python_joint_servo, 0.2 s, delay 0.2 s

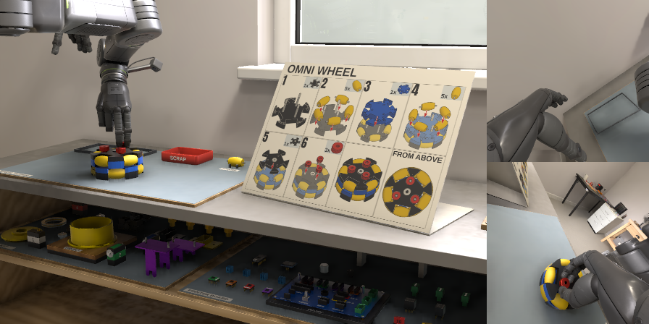R joints 91 3 -108 56 -74 109 13, 482 -79 81, 0 1 -100, -77 -64 0, 13, tips 16 32 124, 24 61 125, 6 60 125, -10 42 56, -22 42 51. L joints 73 25 -39 93 38 -103 37, 589 163 284, 0 0 -100, -100 0 0, 96, tips 15 12 123, 21 -106 124, 4 -106 125, -13 -107 122, -28 -104 102. Torso joints 252. Base. Camera -662 -1024 361, 86 47 -22, 48 -88 -1
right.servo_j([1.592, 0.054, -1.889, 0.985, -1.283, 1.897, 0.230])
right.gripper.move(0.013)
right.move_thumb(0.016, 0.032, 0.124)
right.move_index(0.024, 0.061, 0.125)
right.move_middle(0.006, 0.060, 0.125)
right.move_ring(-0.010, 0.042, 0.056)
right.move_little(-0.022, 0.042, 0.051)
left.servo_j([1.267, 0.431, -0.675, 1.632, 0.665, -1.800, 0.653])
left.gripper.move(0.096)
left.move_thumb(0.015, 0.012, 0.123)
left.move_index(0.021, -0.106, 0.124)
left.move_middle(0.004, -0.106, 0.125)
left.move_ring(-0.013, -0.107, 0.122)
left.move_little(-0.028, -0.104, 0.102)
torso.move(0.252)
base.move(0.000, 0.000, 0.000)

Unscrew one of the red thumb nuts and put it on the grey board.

right.servo_j([1.714, 0.081, -2.032, 1.389, -1.605, 1.755, -0.291])
right.gripper.move(0.000)
right.move_thumb(0.014, 0.043, 0.120)
right.move_index(0.023, 0.056, 0.123)
right.move_middle(0.006, 0.055, 0.123)
right.move_ring(-0.010, 0.043, 0.056)
right.move_little(-0.022, 0.042, 0.050)
